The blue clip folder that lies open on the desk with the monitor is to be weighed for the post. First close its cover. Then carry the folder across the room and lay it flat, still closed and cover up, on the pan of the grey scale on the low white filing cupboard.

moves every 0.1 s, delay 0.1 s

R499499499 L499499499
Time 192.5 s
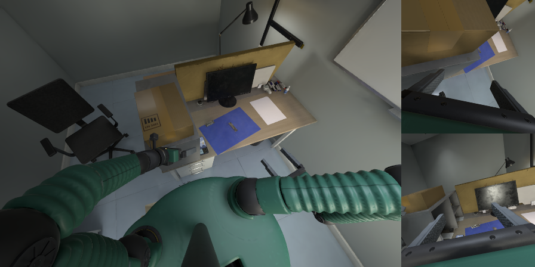C560 R584648308454507588589501546110e603567259 L479654318545573551589462475110e450539239 E477560

E507499
E524496
E549492
E577487
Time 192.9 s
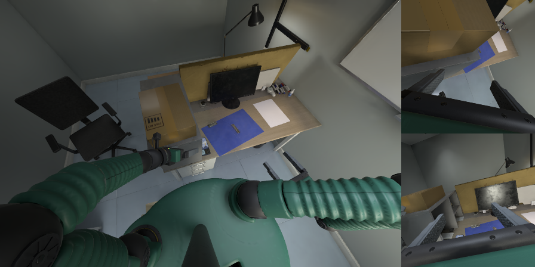C560 R588648303459507591591501541110e604567253 L484654319548573548588462470110e450539241 E480560

E604482
E628478
R499498500 E647475
E659473
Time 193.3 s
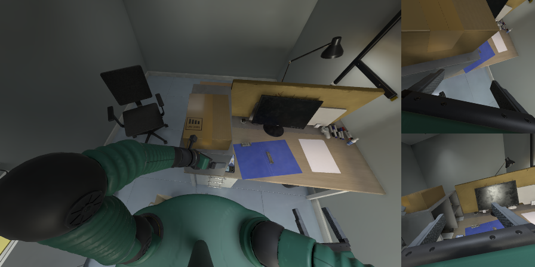C555 R609650255504507600600501496110e601569203 L523655315564573522565462434110e459541261 E507555

E665472
E665473
E658474
E645476
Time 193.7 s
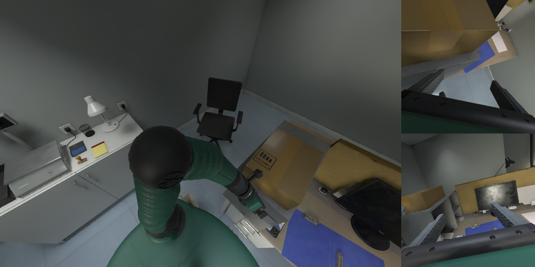C548 R596652174569507572572501431110e556571141 L572657277563573474505462407110e488543279 E549548

E626479
E602483
E574487
E544492
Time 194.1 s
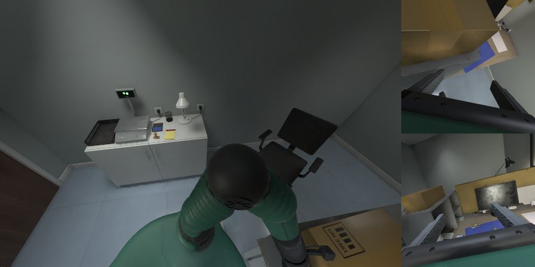C543 R553654131596507526526501403110e501573123 L585659231540573445456462418110e515545277 E580543

hold
hold
hold
hold
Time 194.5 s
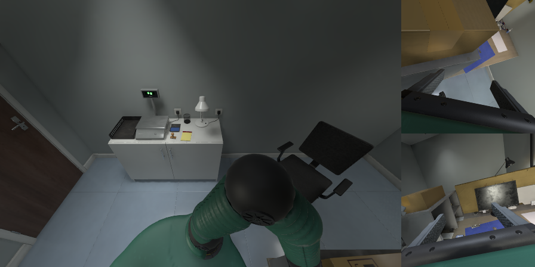C542 R542654125599507515515501401110e489573124 L585660221534573441448462424110e520545275 E586542

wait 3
B495497499
B487490498
B477482496
B468475495
